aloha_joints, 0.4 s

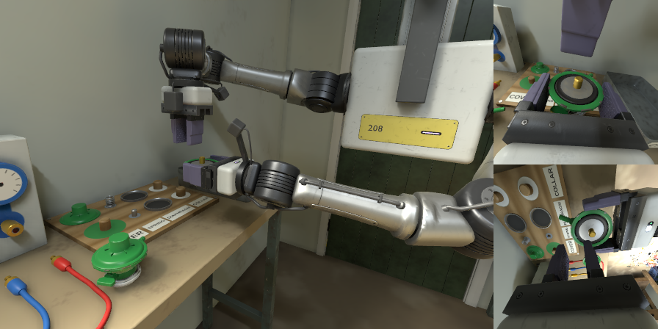R joints 117 68 -113 109 100 -89 36, 467 -388 204, 0 0 -100, -5 100 0, 28. L joints 57 -12 -76 70 113 -13 120, 457 -355 140, 5 -100 0, -100 -5 0, 78. Torso joints 255. Base. Camera 842 -6 294, -82 -51 -27, -53 84 4
[0.993, -0.206, -1.331, 1.230, 1.972, -0.225, 2.094, 0.83, 2.042, 1.183, -1.976, 1.906, 1.743, -1.547, 0.636, 0.29, 0.255, 0.000, 0.000, 0.000]

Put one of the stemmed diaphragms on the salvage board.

[0.993, -0.207, -1.329, 1.229, 1.972, -0.226, 2.093, 0.73, 2.007, 1.153, -2.008, 1.987, 1.718, -1.470, 0.736, 0.29, 0.255, 0.000, 0.000, 0.000]
